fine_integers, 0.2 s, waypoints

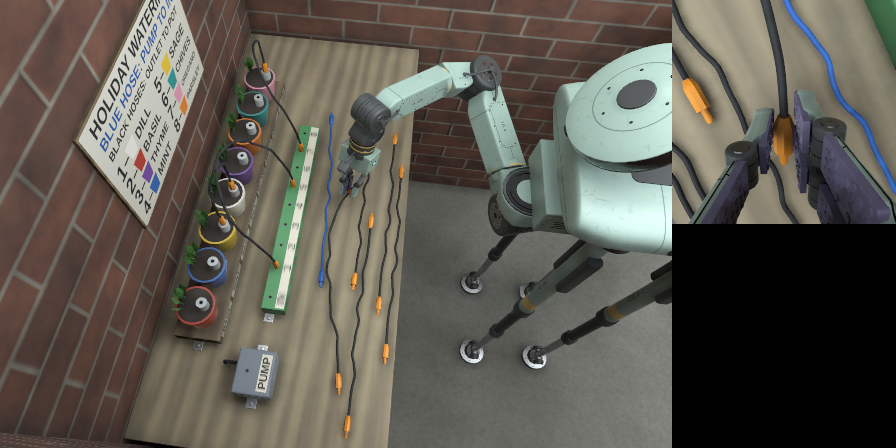R 653 -19 75, 14 25 -96, 88 -47 0, 14. Base. Camera 601 621 1131, 6 -45 -89, -99 -13 0
65266,-1943,7543,-25526,-15302,-3691,1359,0,0,0

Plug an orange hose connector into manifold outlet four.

65919,-1236,8254,-25905,-13492,-5127,0,2,-23,0
